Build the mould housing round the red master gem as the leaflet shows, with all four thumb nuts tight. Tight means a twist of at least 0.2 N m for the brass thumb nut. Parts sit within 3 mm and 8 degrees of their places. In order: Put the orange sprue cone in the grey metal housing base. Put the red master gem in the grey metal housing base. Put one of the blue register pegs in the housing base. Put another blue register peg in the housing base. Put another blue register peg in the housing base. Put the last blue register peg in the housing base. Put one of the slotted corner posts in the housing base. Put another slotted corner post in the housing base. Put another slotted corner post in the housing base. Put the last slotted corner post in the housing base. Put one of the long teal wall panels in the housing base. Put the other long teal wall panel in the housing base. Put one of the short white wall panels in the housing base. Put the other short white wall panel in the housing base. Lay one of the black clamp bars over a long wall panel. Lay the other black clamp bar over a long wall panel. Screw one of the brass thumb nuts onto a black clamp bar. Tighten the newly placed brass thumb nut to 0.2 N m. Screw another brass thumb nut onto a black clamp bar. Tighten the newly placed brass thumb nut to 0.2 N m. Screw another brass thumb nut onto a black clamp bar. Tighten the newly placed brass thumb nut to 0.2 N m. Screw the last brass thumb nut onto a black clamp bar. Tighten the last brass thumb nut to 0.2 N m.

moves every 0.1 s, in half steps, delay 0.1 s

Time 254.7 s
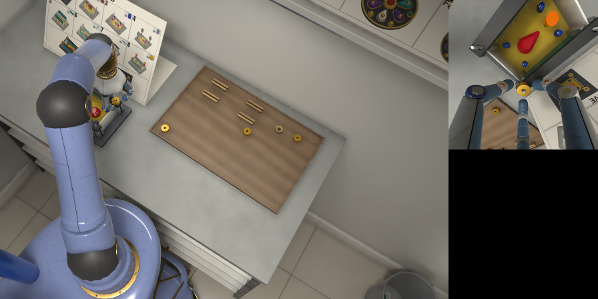C565 R440783419501600499516501599037t500473647i523513646m477513646e442675352

R500500500498396502500
R500500500500396500500
R500500500500402500500
R500500500500440502500
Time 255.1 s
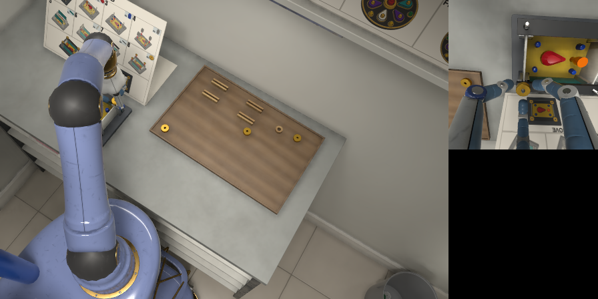C565 R440783419500600499448501585037t500473647i523513646m477513646e447675353

hold
R500500500500498500500
hold
Rt500503500i498499500m502499500
